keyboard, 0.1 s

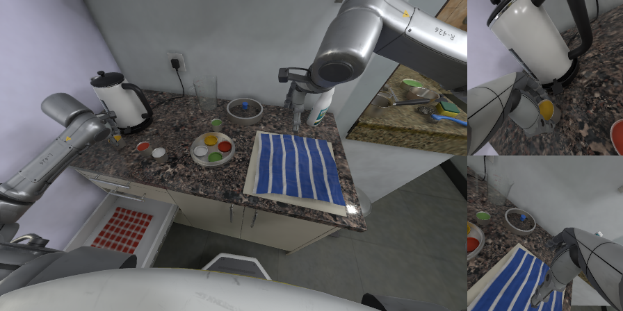R 177 293 400, 0 100 0, 13 0 99, 104, tips 9 -10 133, 25 112 135, 7 113 135, -11 113 131. L -490 458 467, 0 100 0, 47 0 -88, 42, tips 14 -21 134, 25 -77 136, 6 -81 135, -11 -74 131. Base. Camera 1380, 0 77 63, 100 0 0

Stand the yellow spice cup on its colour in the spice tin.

L> r9 s1 x15 thumb 1 0 0 ring 0 2 -1
